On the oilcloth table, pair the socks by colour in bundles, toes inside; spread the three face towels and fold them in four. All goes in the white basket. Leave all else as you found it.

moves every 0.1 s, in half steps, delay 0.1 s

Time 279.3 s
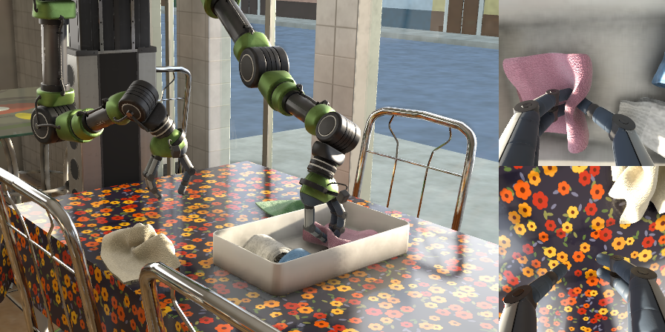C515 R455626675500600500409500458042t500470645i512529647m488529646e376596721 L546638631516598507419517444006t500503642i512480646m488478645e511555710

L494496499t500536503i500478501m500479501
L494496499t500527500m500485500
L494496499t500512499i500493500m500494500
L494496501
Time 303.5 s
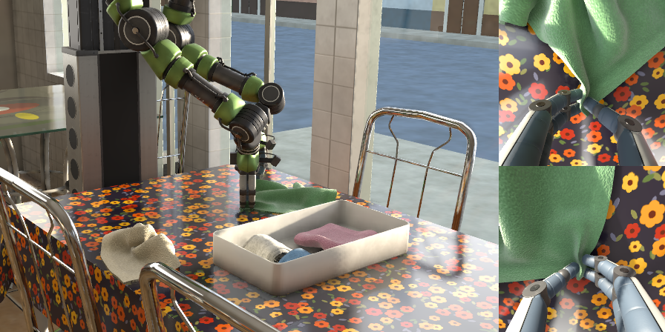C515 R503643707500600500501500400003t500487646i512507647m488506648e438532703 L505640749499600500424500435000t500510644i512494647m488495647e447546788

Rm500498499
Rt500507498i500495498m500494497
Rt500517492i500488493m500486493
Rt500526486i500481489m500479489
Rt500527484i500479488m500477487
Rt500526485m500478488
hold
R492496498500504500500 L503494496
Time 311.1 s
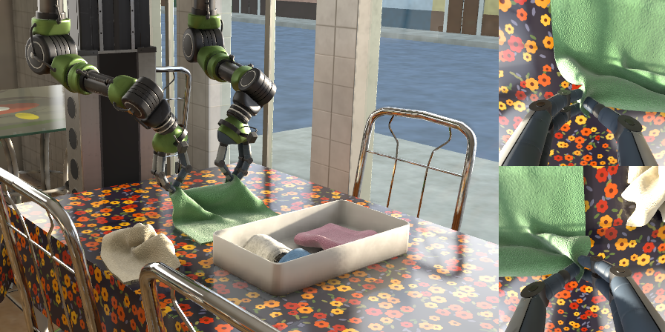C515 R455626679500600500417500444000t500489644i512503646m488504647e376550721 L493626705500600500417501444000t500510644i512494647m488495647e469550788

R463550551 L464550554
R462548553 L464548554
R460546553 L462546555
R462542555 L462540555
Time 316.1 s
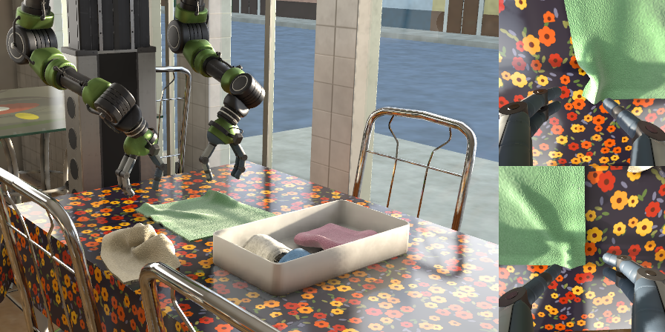C515 R436630694500600500426500433061t500461645i512539647m488538647e360546734 L487630728500600500411500455060t500540646i512462647m488462647e457545804

R521482476502466500500 L516482473500534500500
R521488476500466500500 L516488475500534500500
R521492478500468500500 L516492475500532500500
R518494481500472500500 L513494478500530500500
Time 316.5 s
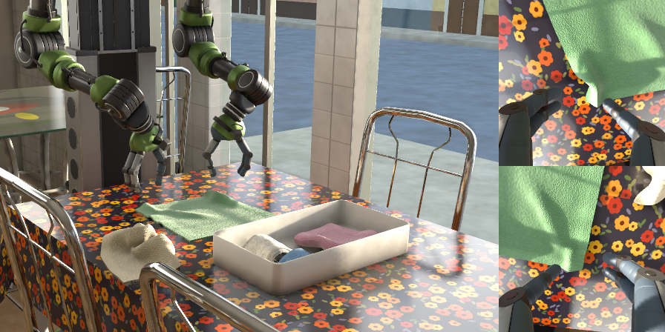C515 R440627689500600500441500419061t500461645i512539647m488538647e366548730 L490627723500600499403500474060t500540646i512462647m488462647e461548798

R515496487500476500500 L510496482500524500500
R510498490500482500500 L507498487500518500500
L504498493
R502500498
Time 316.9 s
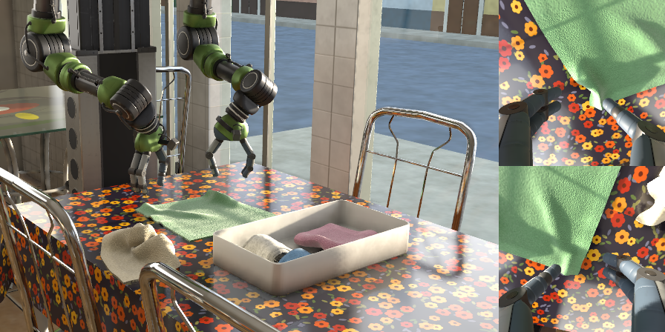C515 R443626687500600500453500412061t500461645i512539647m488538647e371549726 L492626720500600499401500488060t500540646i512462647m488462647e464549793

hold
hold
hold
R502500498500494500500t500504500i500496500m500496500 L493504505500494500500t500496500i500504500m500504500
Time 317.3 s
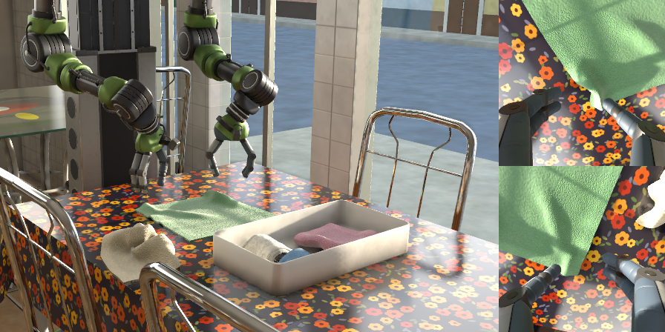C515 R443626686500600500453500411061t500461645i512539647m488538647e372550725 L492626719500600499401500489060t500540646i512462647m488462647e465549793

R505502495500488500500i500497500m500497500 L486508507500486500500t500495500i500505500m500505500
R512506490500478500500t500513498i500491499m500490499 L477514512500476500500t500495500i500505500m500505500
R515508487500472500500t500503500i500497500m500497500 L470518514500468498500t500495500i500505500m500505500
R520510484498466500500t500510498i500491499m500491499 L466522515502464498500i500502499m500503499
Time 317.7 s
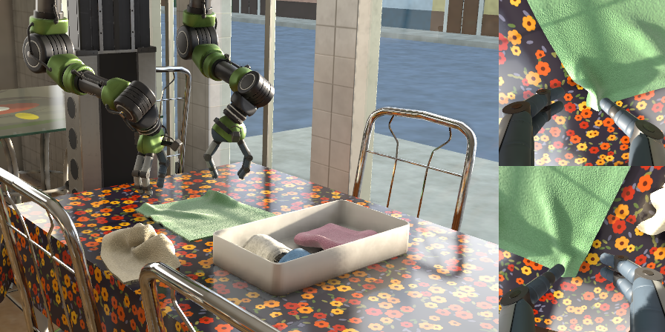C515 R445627685500600500463500407045t500469644i512532646m488532646e375550722 L489628721500600500403500477050t500534646i512467647m488467647e463548796

R520510482498464500500t500495501i500502500m500502500 L464524515500462500500t500489498i500508498m500508498
R520510482500462500500 L468524514500466500500t500497500i500503500m500503500
R520510482500462500500t500494501 L471526512500470500500t500492498i500507499m500507499
R520510484500460500500 L473524511500474500500t500504501i500498501m500498501
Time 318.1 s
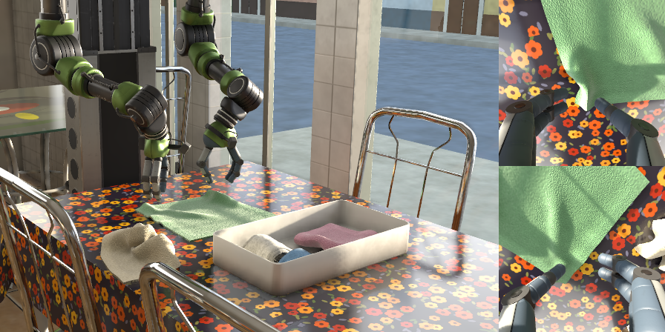C515 R449629682500600500485500401050t500466645i512533646m488533646e381551717 L483633723500600501410501457038t500528645i512473646m488473646e462547802

R520510484500460500500 L476524509498476500500
R520510484500462500500 L478524510498478500500t500505501
R517510485500462502500 L482526508498484500500
R515510487500464502500 L489528506500490500500
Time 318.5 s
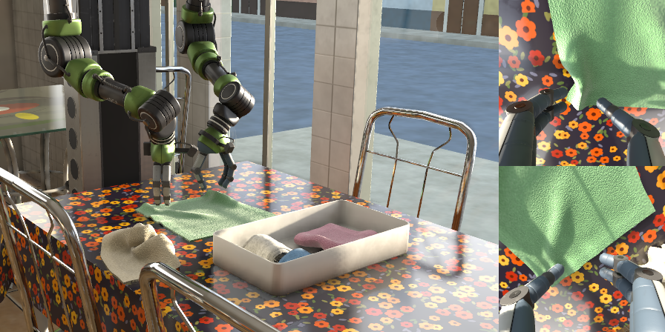C515 R452631679500600500506500400051t500465645i512534646m488533646e387551713 L480637724500600500416500446043t500531645i512471647m488471647e462546805

R515510487500468500500 L495528503
R512510490500474500500 L498524500
R508508493500480500500 L500520500
L498512502
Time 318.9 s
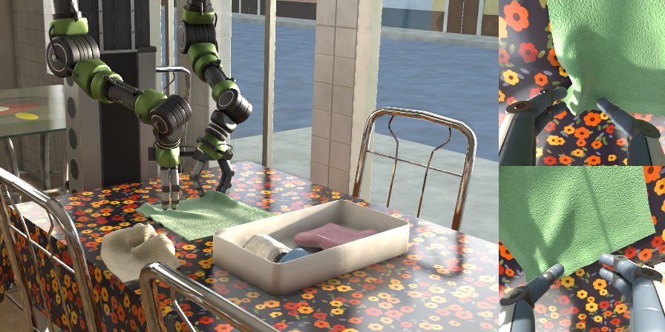C515 R454633677500600500525500403051t500465645i512534646m488533646e392550709 L479642725500600501417501444044t500531645i512470647m488470647e462546805

R500500500
L498500502
hold
hold
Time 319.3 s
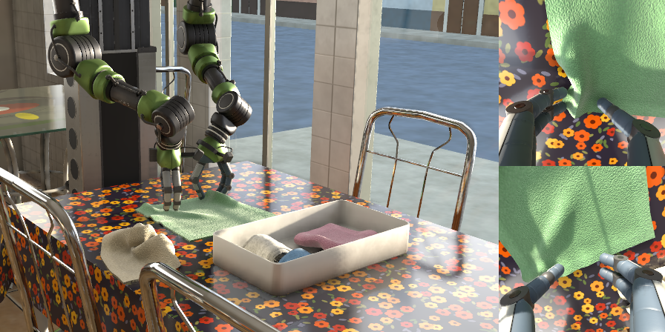C515 R455633676500600500528500404051t500465645i512534646m488533646e394550708 L479643725500600501417501444044t500531645i512470647m488470647e463546804

Lt500504500i500496500m500496500
L502500502t500512500i500487500m500487500
L503502505t500514500i500485500m500485500
L505502505
L505502505
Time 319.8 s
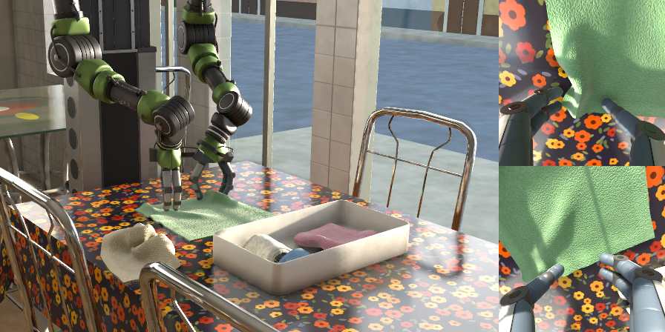C515 R455633676500600500528500404051t500465645i512534646m488533646e394550708 L479643725500600501417501444063t500541646i512461647m488461647e462546804

L505502505
L505502507
L505502507
L505502507
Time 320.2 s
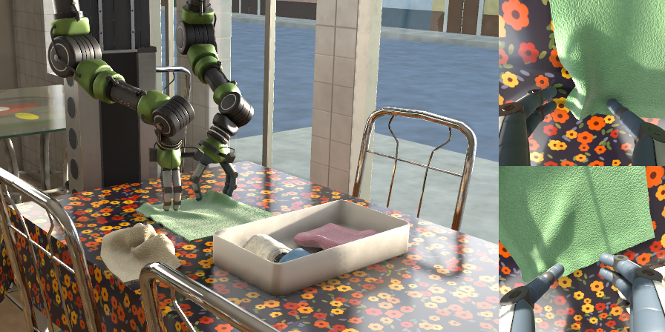C515 R455633676500600500528500404051t500465645i512534646m488533646e394550708 L480643726500600500417500444073t500546645i512455647m488455647e462546804

L505502505
L507502506
L505502505
hold
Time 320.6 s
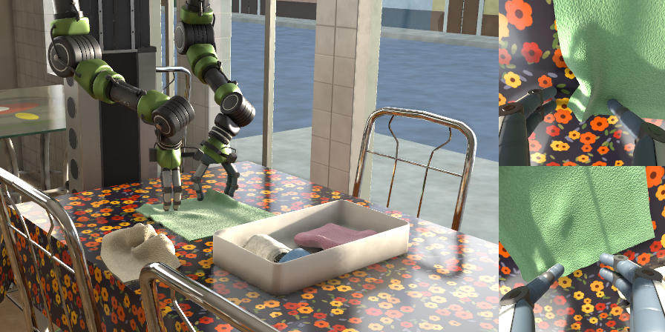C515 R455633676500600500528500404051t500465645i512534646m488533646e394550708 L481644727500600500417500444074t500546645i512455647m488455647e461546803

hold
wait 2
L500492502
L498484502
L493474496t500499500
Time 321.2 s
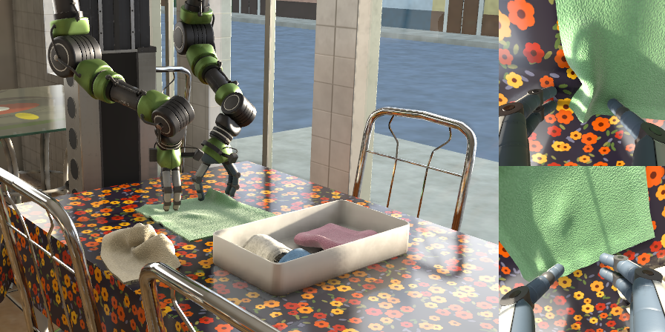C515 R455633676500600500528500404051t500465645i512534646m488533646e394550708 L482644727500600500417500444074t500547645i512455647m488455647e461546803

L483470492498500500500
L473476484
L465488480
L467504481
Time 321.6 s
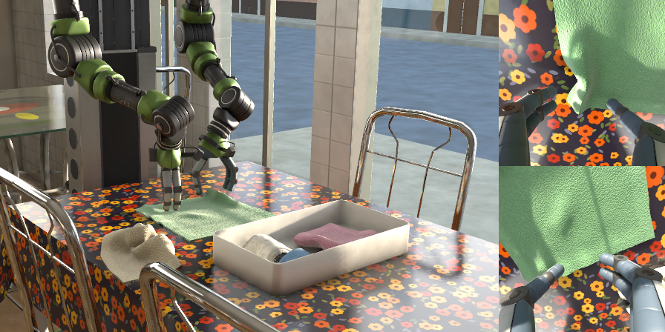C515 R455633676500600500528500404051t500465645i512534646m488533646e394550708 L479639726500600500417500444074t500546645i512455647m488455647e461546806

L475518484
L485524493
L493522496
hold
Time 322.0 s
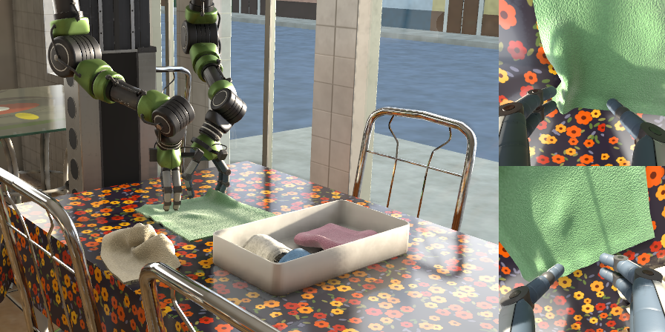C515 R455633676500600500528500404051t500465645i512534646m488533646e394550708 L475641723500600500417500444074t500546645i512455647m488455647e465546806

hold
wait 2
L500500502
L500502502
L500504502
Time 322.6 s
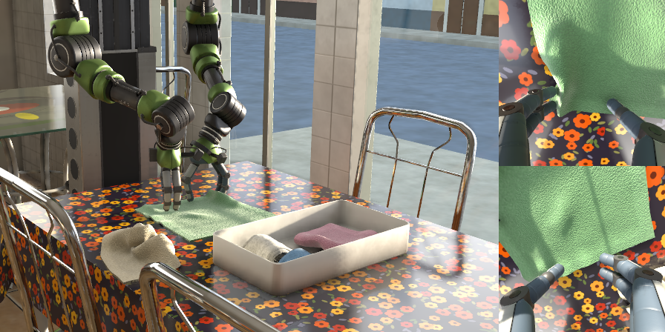C515 R455633676500600500528500404051t500465645i512534646m488533646e394550708 L475643722500600500417500444074t500546645i512455647m488455647e465546805

L498506502
hold
L498504502
L500504502
